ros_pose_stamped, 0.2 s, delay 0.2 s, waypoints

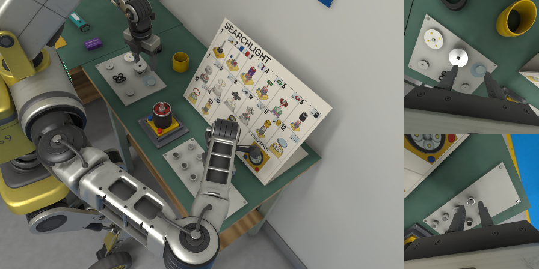R 373 -293 49, 1 0 -100, -28 -96 0, 30. L 366 176 76, 0 0 -100, 48 -88 0, 61. Base. Camera 89 -610 860, 32 46 -83, 87 -49 6
right_pose: {position: {x: 0.3733, y: -0.2934, z: 0.0485}, orientation: {x: -0.990, y: 0.140, z: -0.002, w: 0.002}}
right_gripper: {position: 0.0297}
left_pose: {position: {x: 0.3663, y: 0.1762, z: 0.0765}, orientation: {x: 0.969, y: 0.248, z: 0.002, w: 0.002}}
left_gripper: {position: 0.0607}
base: {forward: 0.0000, left: 0.0000, turn_left: 0.000}

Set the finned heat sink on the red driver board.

right_pose: {position: {x: 0.3733, y: -0.2934, z: 0.0485}, orientation: {x: -0.990, y: 0.140, z: -0.002, w: 0.001}}
left_pose: {position: {x: 0.3625, y: 0.2163, z: 0.0604}, orientation: {x: 0.951, y: 0.311, z: 0.001, w: -0.001}}
